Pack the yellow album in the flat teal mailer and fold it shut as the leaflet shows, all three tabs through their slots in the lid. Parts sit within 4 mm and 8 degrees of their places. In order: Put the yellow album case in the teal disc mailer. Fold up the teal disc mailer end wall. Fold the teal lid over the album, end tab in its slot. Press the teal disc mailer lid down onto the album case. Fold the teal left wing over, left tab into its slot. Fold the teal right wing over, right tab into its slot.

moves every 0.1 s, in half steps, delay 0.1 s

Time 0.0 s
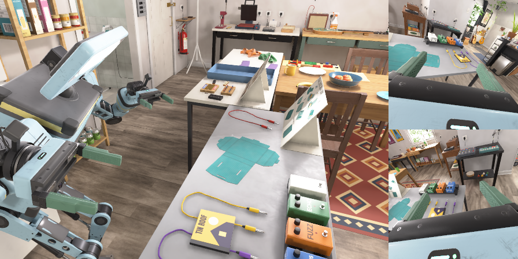C530 R464575337597524494493502400110e361616315 L465618512568507427428490432110e381667584

hold
R500496500 L500496500
R497484500e514500498 L500484500e500484500
R497468500e523492499 L499468498e500468500
R498454501e524476498 L499454498e500458500
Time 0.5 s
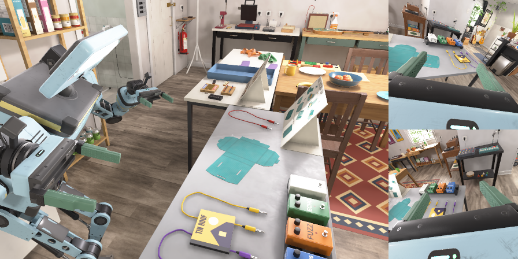C530 R463572337597523494493502400110e363616315 L465615512568507427428490432110e381666584

R500448500500500500500e524466498 L498446501499500498500e504452502
R498444501e522462498 L500442503500500497500e507450505
R500452500e514464498 L500452500e504454502
R500458500502500499500e507466499 L500458500e499458498
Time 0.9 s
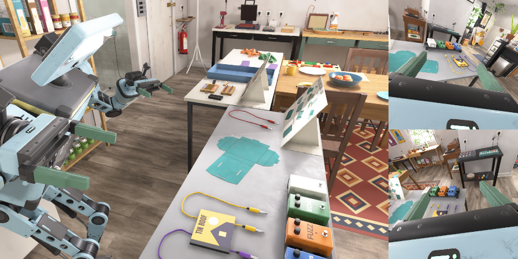C530 R463561337597523494494502400110e368610314 L464604512568506427427491432110e382655584

R499460498e503466500 L500460500e495458497
R497458500e503462500 L499458498e495456497
R498458501e503460500 L499458498e495454497
R501458502e503460500 L500458500e492454496
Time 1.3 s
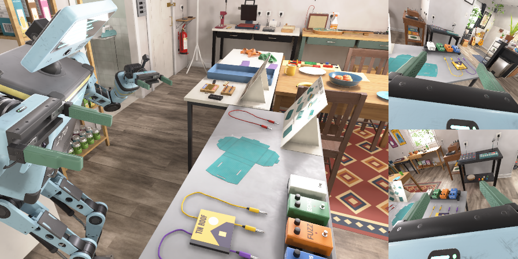C530 R462552337597522494494502400110e369602314 L464595511568506427427491432110e382646584

R503460500e500460500 L501460502e489454496
R503468500498500501500e498464501 L501470502e485456494
R506486501e497476503 L503486500500500503500e481466493
R506500501500500503500e501494502 L503500500e486484496
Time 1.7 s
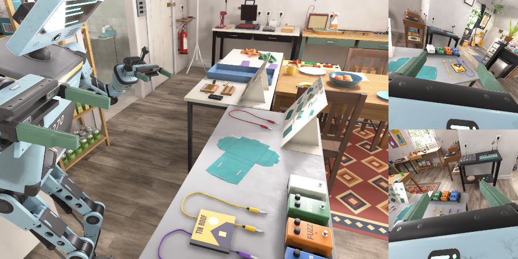C530 R463544337597523494493502400110e370592315 L465587512568507427427491432110e379634583

hold
hold
R498494501
hold
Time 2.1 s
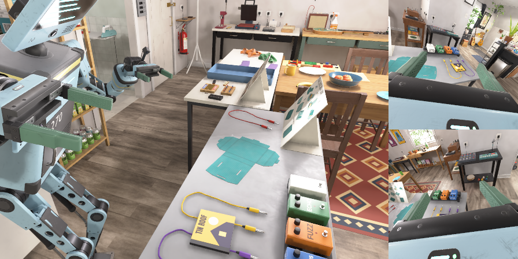C530 R464545337597524494493502400110e370592315 L465588512568507427427490432110e378634582

hold
L500500500 B502502497
B504506493
B507510488
